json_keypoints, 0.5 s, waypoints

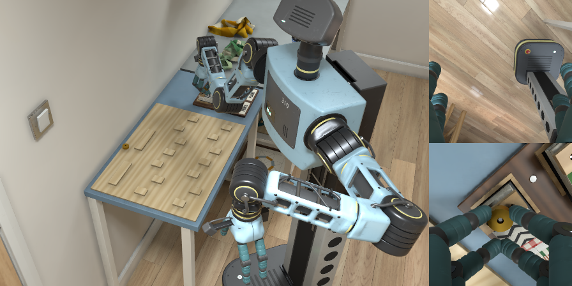R 107 -651 63, 0 -1 -100, -99 -16 0, 14, tips 19 -15 130, 19 15 131, -19 5 127, -19 -5 127. L 384 367 397, 0 0 -100, 0 -100 0, 112, tips 19 66 131, 19 -66 131, -19 -66 131, -19 66 131. Base. Camera 676 936 1288, -27 -69 -67, -94 35 2
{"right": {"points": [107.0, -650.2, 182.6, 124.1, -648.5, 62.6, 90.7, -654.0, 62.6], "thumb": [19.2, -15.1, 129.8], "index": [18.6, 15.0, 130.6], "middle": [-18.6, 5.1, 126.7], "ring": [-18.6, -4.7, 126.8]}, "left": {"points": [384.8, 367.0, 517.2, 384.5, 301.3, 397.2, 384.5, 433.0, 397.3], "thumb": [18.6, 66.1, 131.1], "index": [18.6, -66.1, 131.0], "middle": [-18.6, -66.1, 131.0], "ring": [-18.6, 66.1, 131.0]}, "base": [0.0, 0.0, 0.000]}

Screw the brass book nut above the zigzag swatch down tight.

{"right": {"points": [106.4, -649.2, 183.4, 116.4, -648.4, 63.4, 96.7, -652.0, 63.4], "thumb": [18.8, 8.6, 118.0], "index": [18.6, -22.5, 105.2], "middle": [-18.6, -19.6, 108.9], "ring": [-18.6, 20.0, 108.9]}, "left": {"points": [384.1, 368.9, 516.9, 383.9, 302.9, 397.0, 383.9, 434.6, 396.8]}, "base": [0.1, -0.1, 0.000]}
